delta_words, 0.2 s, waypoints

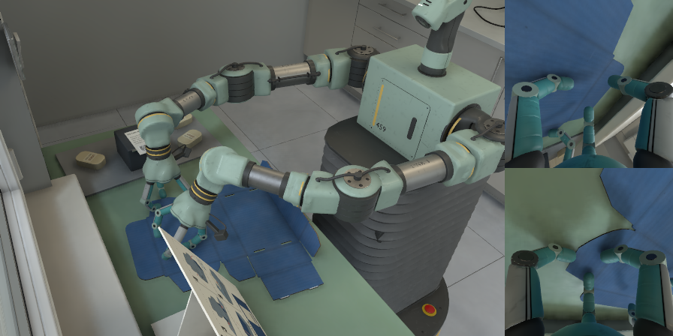R -192 836 870, 5 99 -12, 38 -13 -92, 39, tips 0 -29 133, 23 13 133, -23 13 133. L -158 813 709, -48 85 -20, -6 -26 -96, 59, tips 0 40 142, 29 -16 139, -34 -20 142. Base. Camera 839, 2 63 78, 100 -4 0

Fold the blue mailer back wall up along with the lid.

R right 1 down 3 near 4 tipaway 0 close 1t500503500i500500500m501500500 L left 2 down 8 near 1 tipaway 0 open 10t500500500i513491505m500500500 B500500500
